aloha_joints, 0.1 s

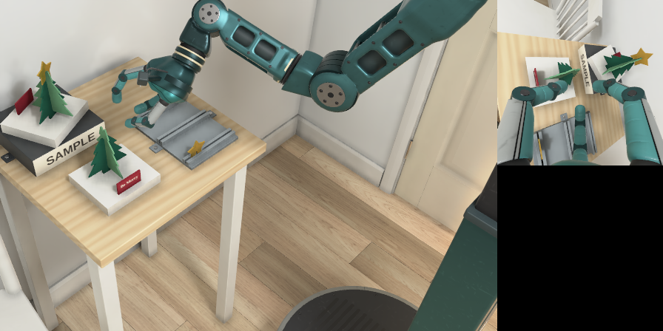R joints -20 25 84 47 -94 46, 555 294 179, 53 46 -71, 78 -59 20, 45, tips 0 -31 152, 27 15 152, -26 15 152. Torso joints 765. Base. Camera -209 861 983, 44 -55 -71, -73 -68 7
[-0.341, 0.434, 1.470, 0.815, -1.647, 0.809, 0.30, 0.000, -0.031, 0.152, 0.027, 0.015, 0.152, -0.026, 0.015, 0.152, 0.765, 0.000, 0.000, 0.000]

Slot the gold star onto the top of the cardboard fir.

[-0.339, 0.408, 1.539, 0.664, -1.773, 0.498, 0.30, 0.000, -0.031, 0.152, 0.027, 0.016, 0.152, -0.026, 0.015, 0.152, 0.765, 0.000, 0.000, 0.000]
